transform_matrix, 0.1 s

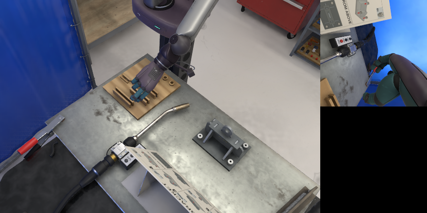R 426 260 231, 23 -50 -84, 93 36 4, 59, tips 15 10 124, 24 84 125, 6 84 125, -10 40 66, -22 40 59. Base. Camera 849 744 1072, -42 -37 -83, -70 72 3
matrix: -0.279 0.933 0.226 0.426 0.789 0.357 -0.500 0.260 -0.547 0.039 -0.836 0.231; gripper: 0.059; thumb: 0.015 0.010 0.124; index: 0.024 0.084 0.125; middle: 0.006 0.084 0.125; ring: -0.010 0.040 0.066; little: -0.022 0.040 0.059
base: 0.000 0.000 0.000

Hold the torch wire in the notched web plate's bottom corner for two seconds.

matrix: -0.279 0.933 0.225 0.427 0.790 0.357 -0.499 0.259 -0.546 0.039 -0.837 0.231; thumb: 0.015 0.009 0.124
